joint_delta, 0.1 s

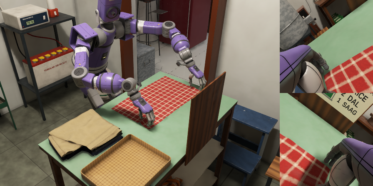R joints 96 47 -64 78 53 -60 31, 670 -284 836, 1 0 -100, 100 0 1, 54, tips 15 13 124, 21 81 125, 4 81 125, -13 82 122. L joints 121 37 -106 74 64 -47 52, 693 198 836, 1 0 -100, -100 1 -1, 54, tips 15 -13 124, 21 -81 125, 4 -81 126, -13 -82 121. Torso joints 352. Base. Camera 1422 -1183 1766, -56 63 -54, 76 65 -2

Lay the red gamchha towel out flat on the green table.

R495499499497498505500501t500500500i500500500m500500500r500500500 L494499500497497504502500t500500500i500500500m500500500r500500500
